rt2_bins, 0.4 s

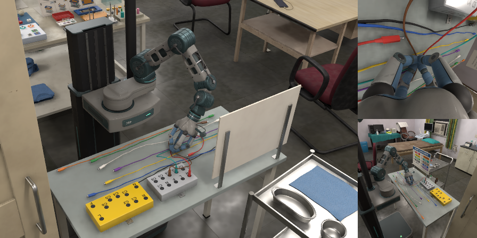R 405 76 21, -2 -59 -81, -73 -55 41, 0, tips 0 -9 157, 9 0 157, 0 9 157, -8 0 158. Base. Camera 1520 -892 1289, -60 53 -60, 63 77 5

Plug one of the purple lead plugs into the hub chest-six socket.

0 127 96 128 128 128 128 255 128 129 128 127 128 128 128 128 129 129 128 129 128 128 128
